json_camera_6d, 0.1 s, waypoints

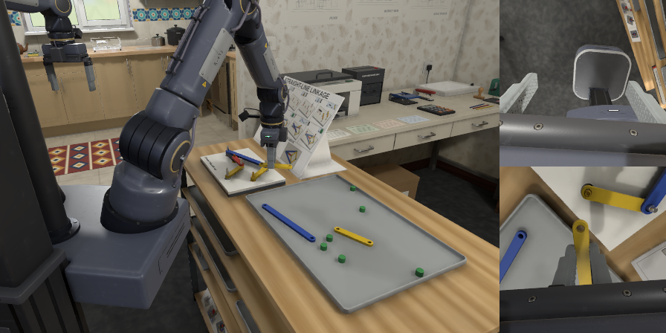R 67 -10 1052, 2 91 42, 23 -41 88, 15. L -529 -240 1028, 2 91 42, 99 4 -14, 110. Base. Camera 536, -2 -91 -42
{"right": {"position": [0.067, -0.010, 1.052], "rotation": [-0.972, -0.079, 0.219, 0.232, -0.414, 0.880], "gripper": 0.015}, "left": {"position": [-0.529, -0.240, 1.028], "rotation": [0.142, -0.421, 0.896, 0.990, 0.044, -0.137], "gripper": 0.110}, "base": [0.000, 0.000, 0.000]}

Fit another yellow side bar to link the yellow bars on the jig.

{"right": {"position": [-0.001, -0.019, 1.075], "rotation": [-0.975, -0.078, 0.209, 0.222, -0.412, 0.884], "gripper": 0.000}, "left": {"position": [-0.530, -0.240, 1.028], "rotation": [0.142, -0.422, 0.895, 0.990, 0.043, -0.137], "gripper": 0.110}, "base": [0.000, 0.000, 0.001]}
